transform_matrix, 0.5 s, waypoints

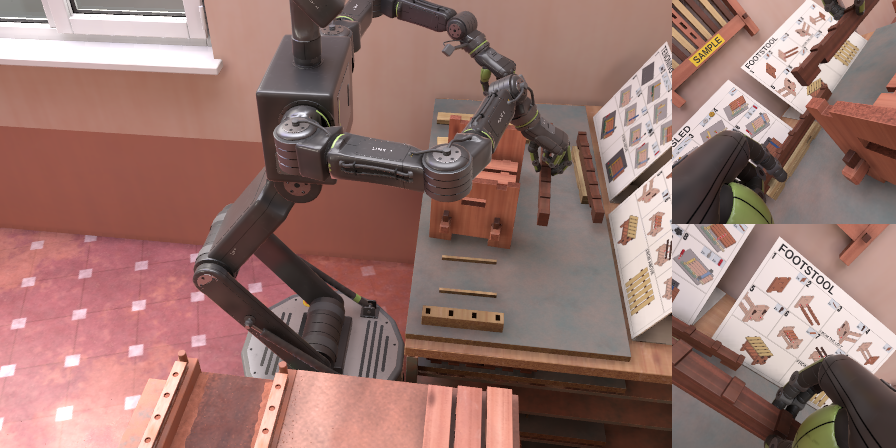R 570 -30 1014, 1 0 -100, 100 -9 1, 17, tips 15 31 124, 24 63 125, 7 63 125, -10 43 56, -22 42 51. L 476 315 984, 20 -11 -97, -83 50 -23, 29, tips 14 -18 123, 15 -79 126, 6 -45 63, -10 -43 56, -22 -42 51. Base. Camera 344 -1376 1972, -15 74 -65, 99 16 -4
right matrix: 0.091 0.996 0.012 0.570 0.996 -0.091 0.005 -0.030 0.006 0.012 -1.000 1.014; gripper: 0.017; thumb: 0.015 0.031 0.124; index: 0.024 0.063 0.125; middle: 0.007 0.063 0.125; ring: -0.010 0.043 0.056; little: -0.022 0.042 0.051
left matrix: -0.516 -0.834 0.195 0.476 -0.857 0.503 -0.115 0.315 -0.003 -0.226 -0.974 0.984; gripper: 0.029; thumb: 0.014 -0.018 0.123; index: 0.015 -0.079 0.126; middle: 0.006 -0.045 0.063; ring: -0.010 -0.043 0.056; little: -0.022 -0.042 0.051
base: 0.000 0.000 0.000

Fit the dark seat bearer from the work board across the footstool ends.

right matrix: 0.072 0.997 0.011 0.508 0.997 -0.072 -0.004 0.041 -0.003 0.011 -1.000 1.044; gripper: 0.002; thumb: 0.017 0.047 0.119; index: 0.023 0.054 0.123; middle: 0.006 0.057 0.122; ring: -0.010 0.044 0.055; little: -0.021 0.041 0.052
left matrix: -0.194 -0.931 0.308 0.491 -0.981 0.186 -0.055 0.355 -0.006 -0.312 -0.950 0.954; thumb: 0.015 -0.018 0.123; ring: -0.011 -0.043 0.056; little: -0.022 -0.042 0.050
